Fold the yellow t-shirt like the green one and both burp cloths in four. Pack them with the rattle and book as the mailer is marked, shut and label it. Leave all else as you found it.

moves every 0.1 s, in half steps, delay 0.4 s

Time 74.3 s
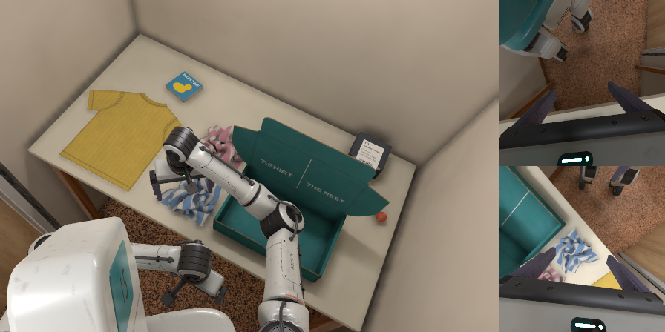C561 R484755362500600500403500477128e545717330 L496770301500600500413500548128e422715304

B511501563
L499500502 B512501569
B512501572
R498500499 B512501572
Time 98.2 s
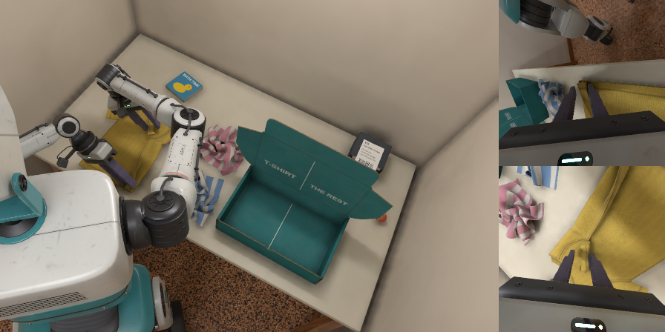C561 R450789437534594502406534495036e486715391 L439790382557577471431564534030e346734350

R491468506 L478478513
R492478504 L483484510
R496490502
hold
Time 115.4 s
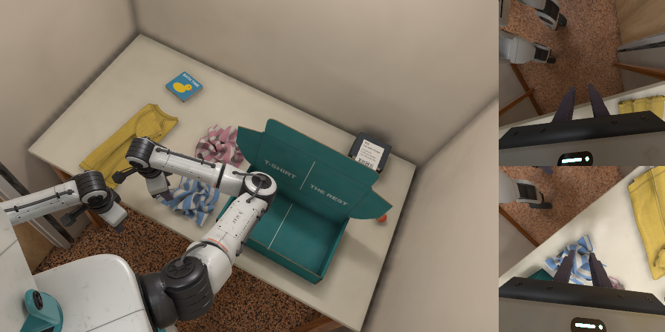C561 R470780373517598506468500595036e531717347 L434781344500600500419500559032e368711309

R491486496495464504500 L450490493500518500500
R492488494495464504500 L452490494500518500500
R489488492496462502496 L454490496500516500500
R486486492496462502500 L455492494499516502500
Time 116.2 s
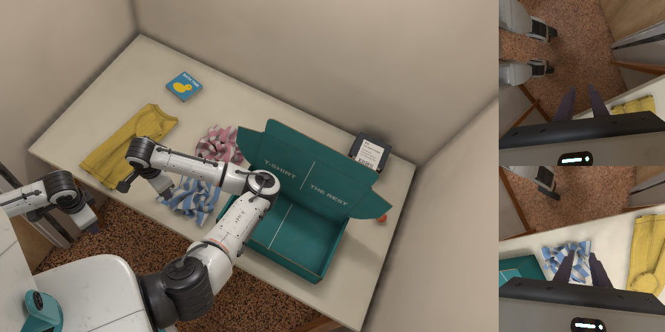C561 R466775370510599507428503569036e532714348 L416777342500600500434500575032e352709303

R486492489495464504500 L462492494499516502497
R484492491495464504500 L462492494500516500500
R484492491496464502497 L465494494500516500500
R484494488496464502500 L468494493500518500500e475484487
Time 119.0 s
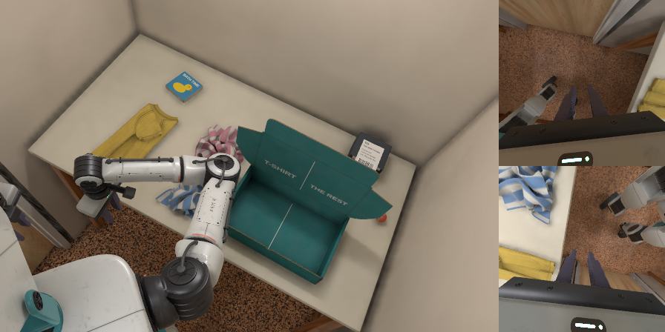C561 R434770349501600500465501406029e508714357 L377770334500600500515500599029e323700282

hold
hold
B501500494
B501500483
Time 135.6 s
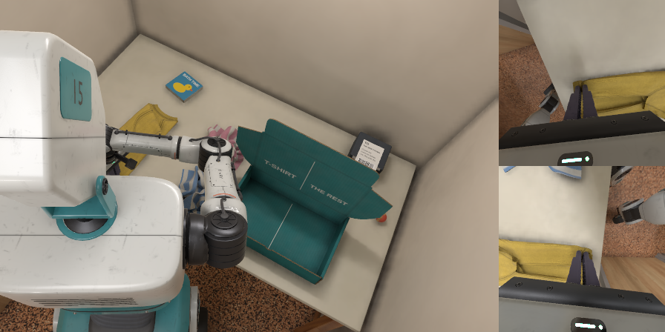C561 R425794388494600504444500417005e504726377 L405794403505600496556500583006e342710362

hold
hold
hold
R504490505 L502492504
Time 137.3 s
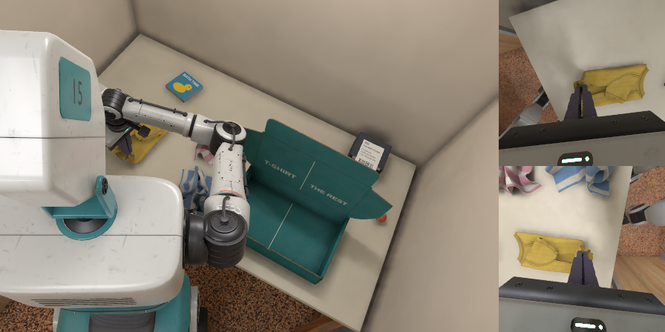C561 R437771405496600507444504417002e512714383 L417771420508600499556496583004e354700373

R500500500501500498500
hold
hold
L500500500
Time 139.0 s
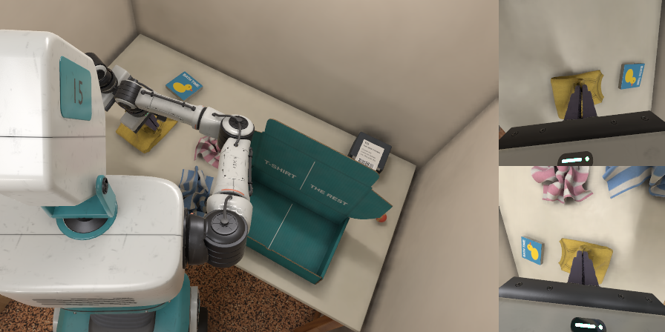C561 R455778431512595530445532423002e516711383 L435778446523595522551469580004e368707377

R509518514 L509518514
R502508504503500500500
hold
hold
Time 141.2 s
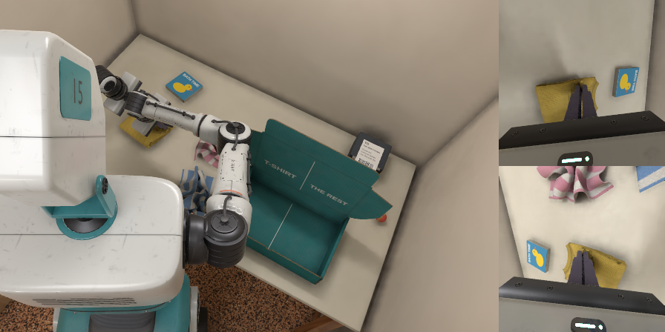C561 R460788439517591537447540426002e516715382 L440788454528591530549460578009e375713376

R493494492 L495496494
R493498492 L495498494
R496500495
L500500497
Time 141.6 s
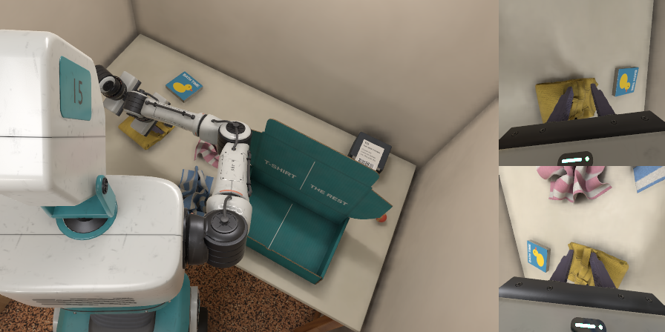C561 R460787439517591537446540426042e516714382 L440786453528591530549460577044e373713376

hold
hold
hold
hold
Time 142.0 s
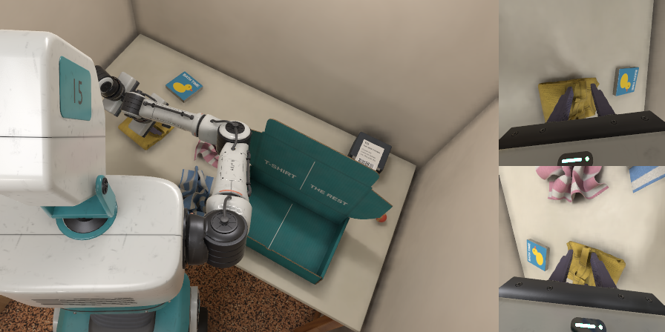C561 R459786437517591537446540426044e515714382 L439786452528591530549460577044e371713376

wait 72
R507500510 L507500510
R516500519 L515500521
R521500528 L521500528
R525500533 L525500533
R528502536501500498500 L528500536503500500500
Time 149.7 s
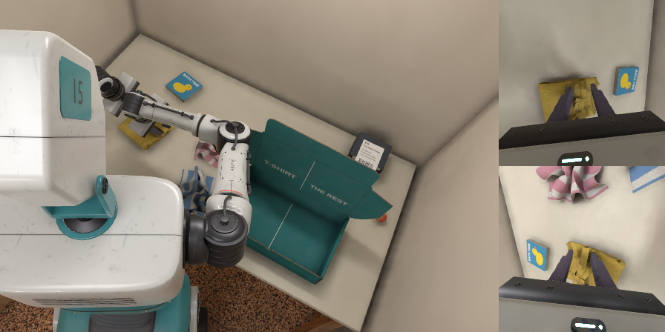C561 R459786437517591537446540426044e515714382 L439786452528591530549460577044e371713376

R528502536504500498500 L528502536504500498500
R525502533506500495500e502494501 L527502535506500495500
R523500532508500493500e502490501 L523500532508500496500
R518490526508500496500 L518492526508498496500
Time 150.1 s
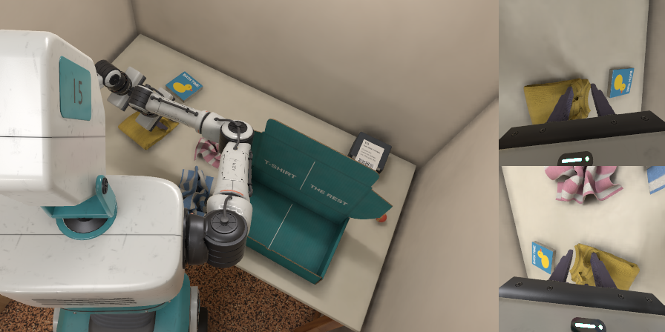C561 R465786445518591537446541426044e517713382 L445786460528591530549459577044e384712378

R514478518508500496500 L516478519509498494500
R507460510 L507460510
R502446501 L500446503
R493446492495500504500 L493446492495500504500e483466510
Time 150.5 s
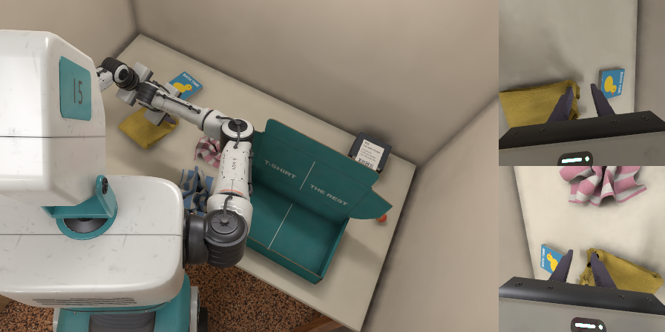C561 R470786452521588542448546428044e518712383 L450786467531589534547454575044e394712378

R488458486491500506500 L491456486491502506500
R493474490 L493476490494502505500
L495494496
hold
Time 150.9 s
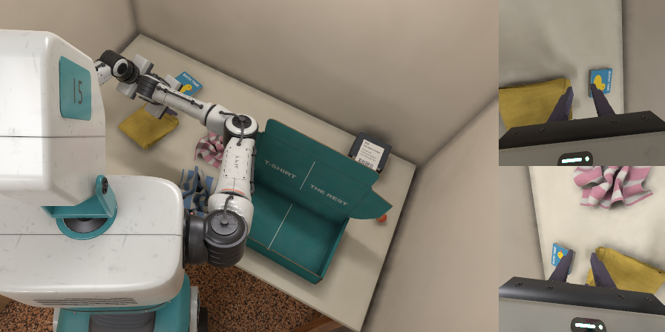C561 R470775452521588542448547429044e520707384 L450775467531588535547453575044e390707380

hold
R496500492499500502500 L488498486499498502500
R490498483496502502500 L475494469496498505496
R486498475496502502500 L458492452494498508500
R481498469495502504496 L448492439491498508500
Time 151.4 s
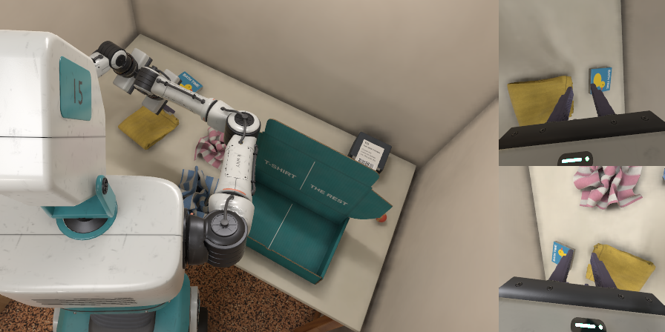C561 R470772451520589540447544428044e520706384 L449772466530590533548456576044e390705380

R482498464495502504500 L443494433490498510500
R480498466495502504500 L443496433490500510495e432488485
R482500467495502504500 L441498435490500510500e436484483
R481500469495502504500 L440498436490498510500
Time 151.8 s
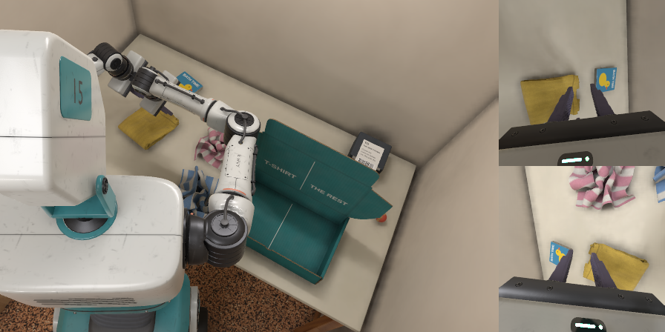C561 R468772448519590538446542427044e520706384 L444771460526591531549460578040e380704380

R483500470495502504500 L440500436490496510500
R483500473494502505496 L439502435490496510500
R479502475494502505500 L433506433490496507500
R475502477494502505500 L428508432489494504500
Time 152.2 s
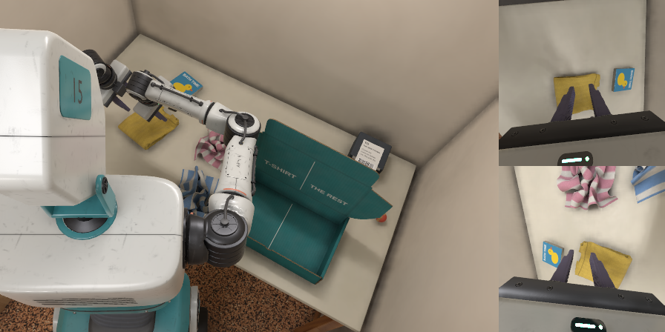C561 R463771440517592535444538426040e520707384 L431770445519595526551468580035e364702376

R471504481494502508500e489502502 L424514431489492504500
R469506485494502508500e486500502 L424516431491490506500
R466506490495502506500 L429516435491490506500
R460506490495500506500 L435514443490492503500
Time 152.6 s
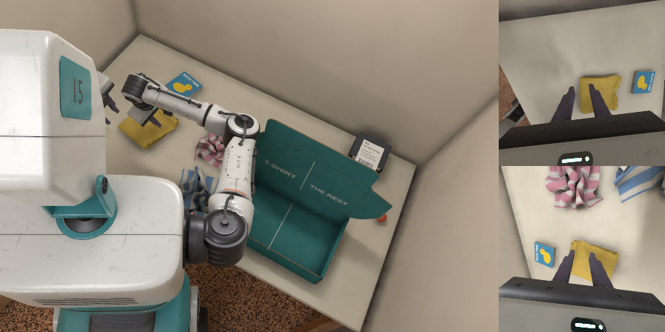C561 R459772433513595530441532426036e518708384 L415770429511597519549478584035e347701368

R457508491492500507500 L449512455490492503500
R456512492492502507500 L463508466492490504500e480490480
R454530498495504504500 L476504475493488502500
R449546502494504501497 L486500485496488502500
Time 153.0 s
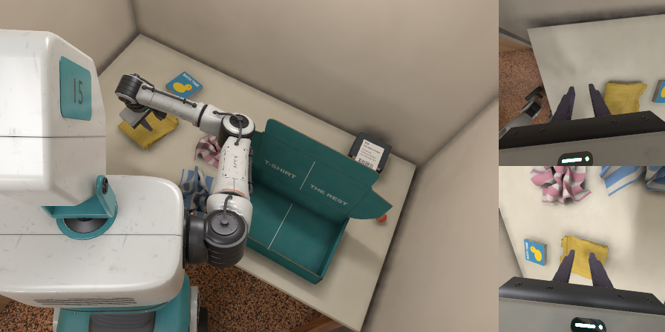C561 R451773430509596526438525426036e514709384 L399774414507599514544485589035e334701357

R453548503494502501500 L492500491496490502500
R466540505496500499500 L495500496497492500500
R484520505
R494506501
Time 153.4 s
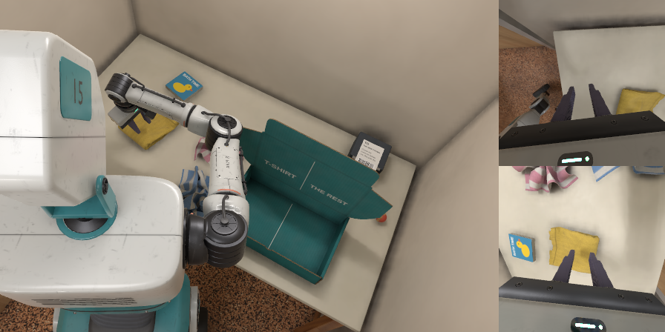C561 R441778429506598520436519426036e503712383 L391775407504599509536490593035e331699354

R500500500
hold
hold
hold
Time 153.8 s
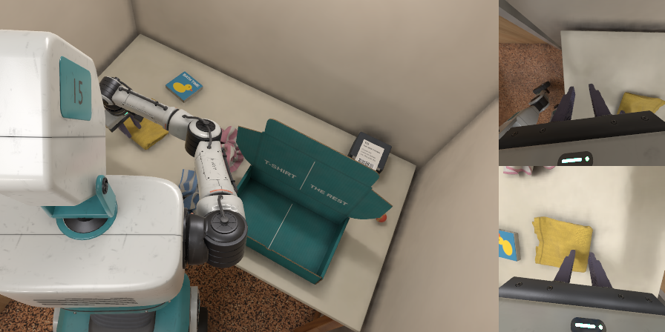C561 R435785430506598517436517425033e496713381 L390775406503600508532491594035e330699353

R496516495496500505494
R492532491491500508500
R495536494488500509500
R497532498491500508500
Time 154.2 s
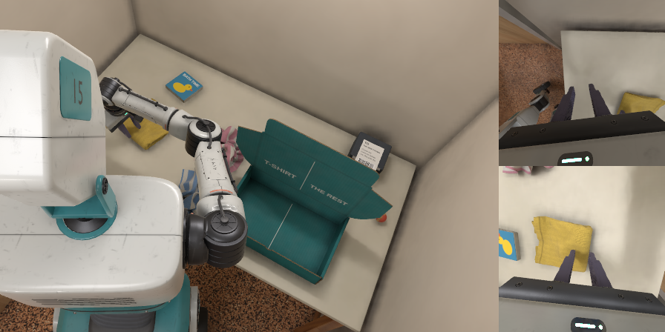C561 R435785430506598518436517425033e496713381 L391775406503600508532491594035e331699354

R500524500
R502514501499500502500
hold
hold
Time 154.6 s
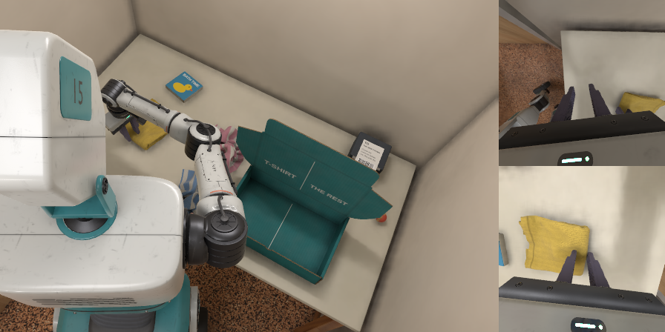C561 R433792428500599511435508424027e496717380 L391775406503600508532491594035e331699354

R500504500500500500493
hold
hold
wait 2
R501504498498500499497
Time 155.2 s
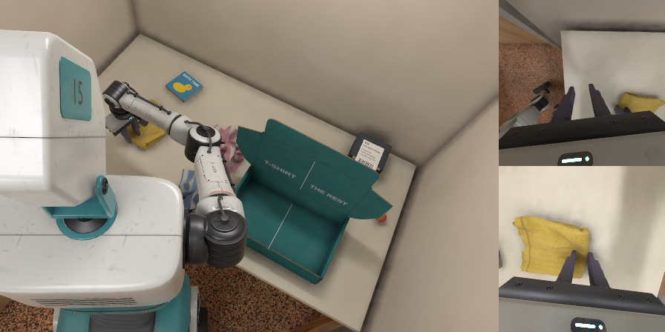C561 R433793428499599510435507424027e496718380 L391775406503600508532491594035e331699354

hold
hold
R500504500499500502495
hold
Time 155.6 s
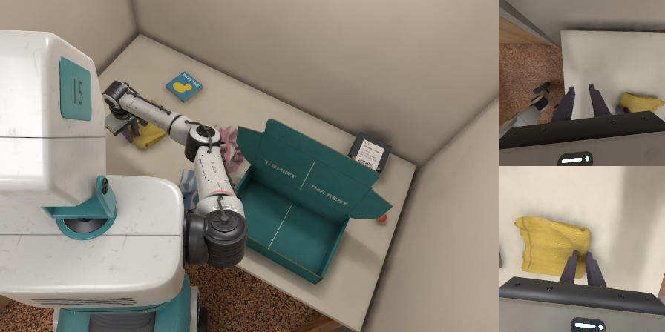C561 R433793428499599510435507424018e496718380 L391775406503600508532491594035e331699354

R503502502500500500495
hold
R505504504500500500495
R505504504
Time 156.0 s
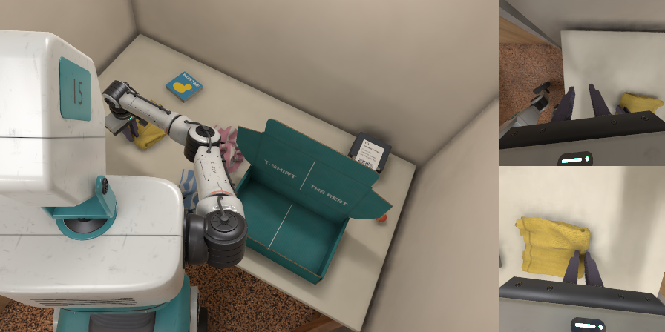C561 R433793429499600510435507424013e495717380 L391775406503600508532491594035e331699354

R505502504
hold
hold
hold
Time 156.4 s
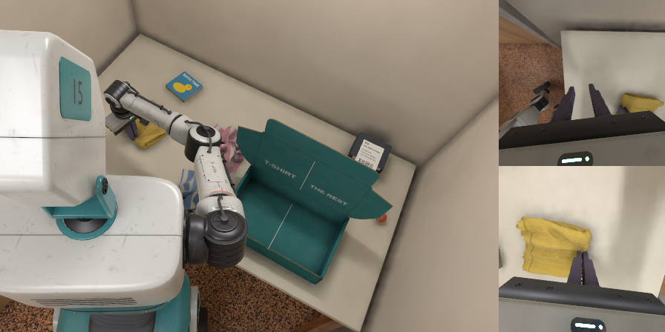C561 R434793429499599510435507424003e496717380 L391775406503600508532491594035e331699354

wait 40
R503496500
R503486500
R503472500
R501460498e510478510
R502454497
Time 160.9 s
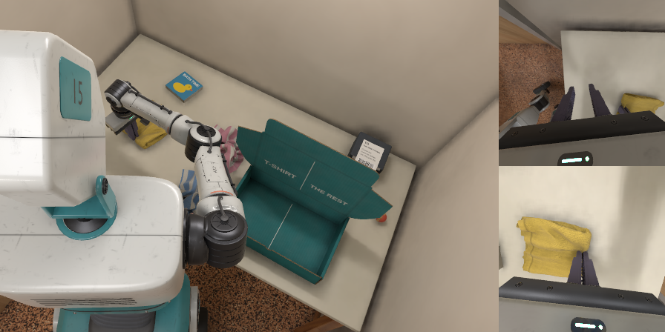C561 R434793429499600510435507424003e496717380 L391775406503600508532491594035e331699354

R504452495
R504448495
R503444492498498499500
R503440490500496500500
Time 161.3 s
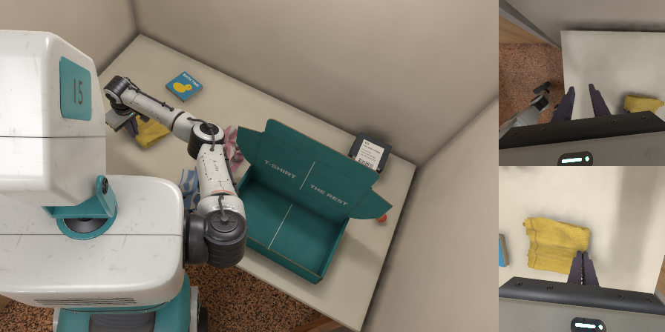C561 R435786429499599510435507424003e499714382 L391775406503600508532491594035e331699354

R504440488
R505440486498496499500
R505440484498494499500
R505440479501492498500e514470508
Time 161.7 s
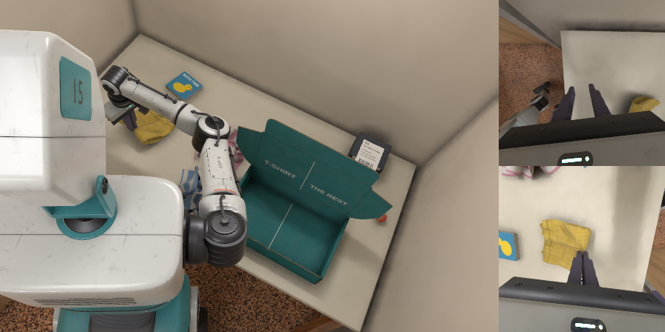C561 R435774428499599510436507423003e502709384 L391775406503600508532491594035e331699354

R505440474501488498500e518470506
R505440466501486498500
R504440461501486498500
R503442455501486498500e515458506
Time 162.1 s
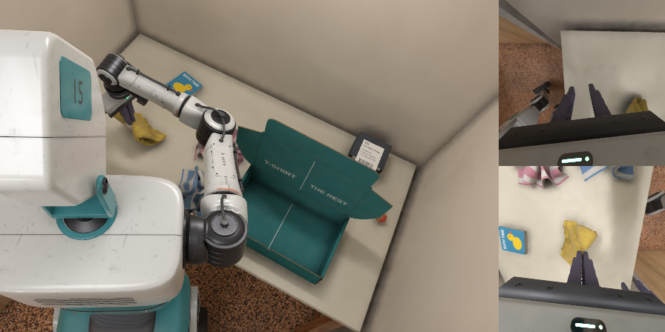C561 R436761424499599510439507421003e505703385 L390775406503600508532491594035e331699354

R503442452501486498500e518442506
R504452458500488497500e515444503
R501468468498490499500e509464502
R499484484
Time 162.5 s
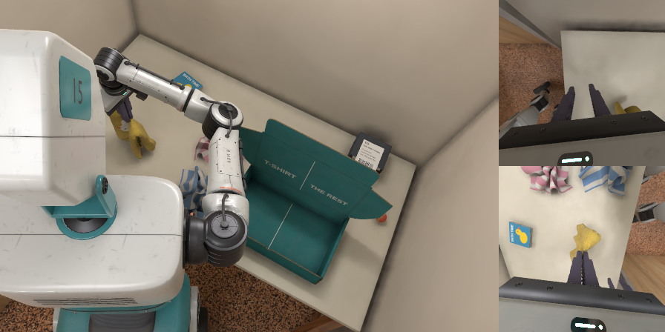C561 R437747416498599512447510415003e509696386 L391775406503600508532491594035e331699354

hold
R500500500
hold
hold
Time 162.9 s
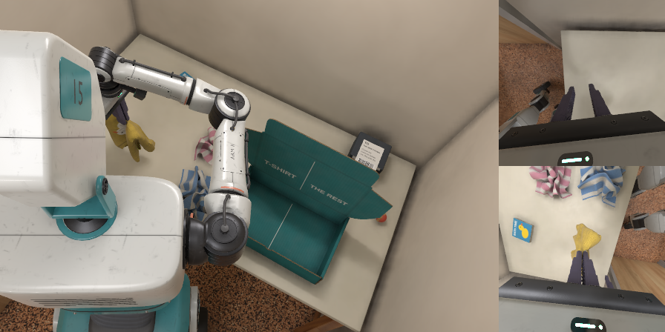C561 R438738408498599513455511411003e511688387 L391775406503600508532491594035e331699354

hold
hold
hold
hold
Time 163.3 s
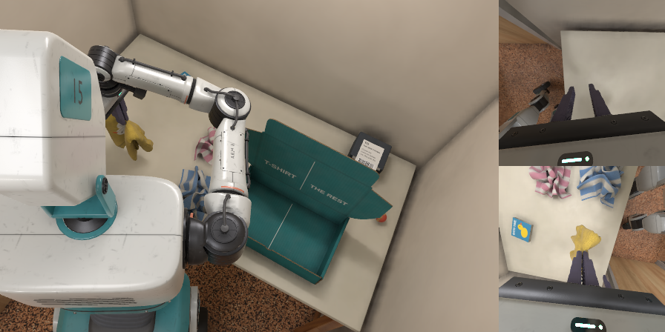C561 R438738408498599512455510411003e511688387 L391775406503600508532491594035e331699354

hold
hold
hold
hold
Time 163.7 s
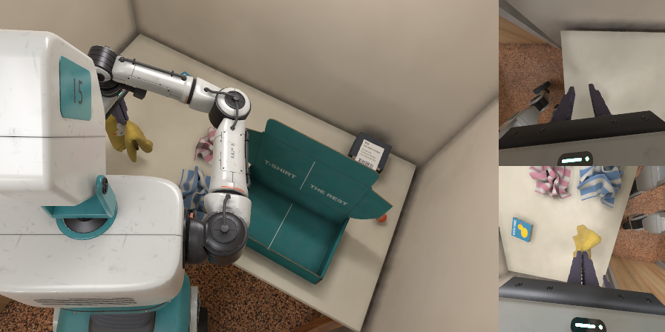C561 R438738408498599512455510411003e511688387 L391775406503600508532491594035e331699354

hold
hold
hold
hold
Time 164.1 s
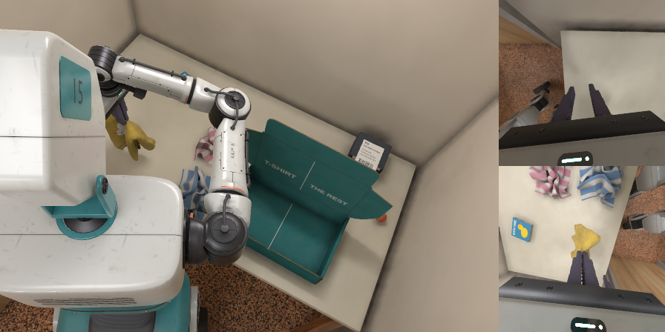C561 R438738408498599512455510411003e511688387 L391775406503600508532491594035e331699354

hold
hold
hold
hold
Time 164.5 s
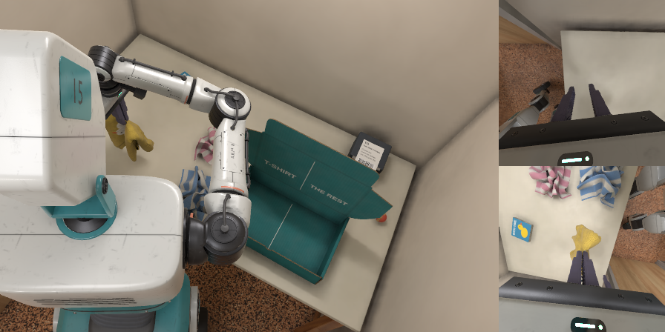C561 R438738408498599512455510412003e511688387 L391775406503600508532491594035e331699354

hold
hold
hold
hold
